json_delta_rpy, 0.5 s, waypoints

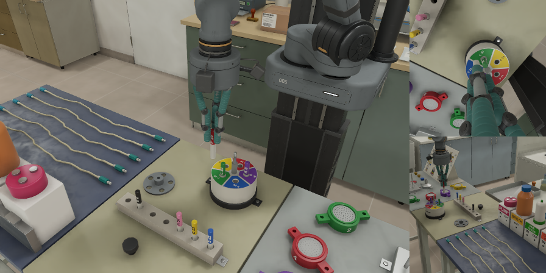R 441 -66 216, 2 0 -100, -23 -97 -1, 11. Camera 952 271 657, -66 -47 -59, -57 82 -1

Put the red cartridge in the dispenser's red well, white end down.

{"arm": {"position": {"x": -87.5, "y": 25.0, "z": -17.8}, "rotation": {"roll": 0.1, "pitch": 1.0, "yaw": -0.3}, "grip": 0.06}}
